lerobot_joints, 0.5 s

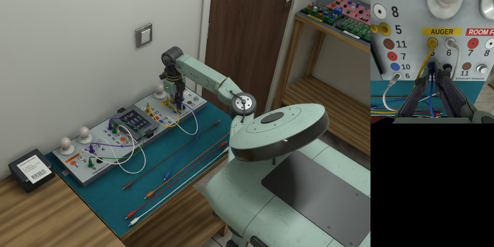R joints 60 109 -92 68 -70 104 8, 752 -259 922, -14 0 -99, 1 -100 0, 11. Torso joints 584. Base. Camera -166 676 2112, 48 -52 -70, -70 -71 5
{"j1.pos": 60.0, "j2.pos": 109.1, "j3.pos": -91.6, "j4.pos": 67.5, "j5.pos": -70.5, "j6.pos": 103.5, "j7.pos": 8.1, "grip.pos": 9, "t1.pos": 583.6, "forward.pos": 0.0, "left.pos": 0.0, "turn_left.pos": 0.0}

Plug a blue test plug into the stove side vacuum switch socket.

{"j1.pos": 59.7, "j2.pos": 109.2, "j3.pos": -91.6, "j4.pos": 67.1, "j5.pos": -70.4, "j6.pos": 103.8, "j7.pos": 7.9, "grip.pos": 21, "t1.pos": 584.2, "forward.pos": -0.1, "left.pos": 0.0, "turn_left.pos": 0.0}
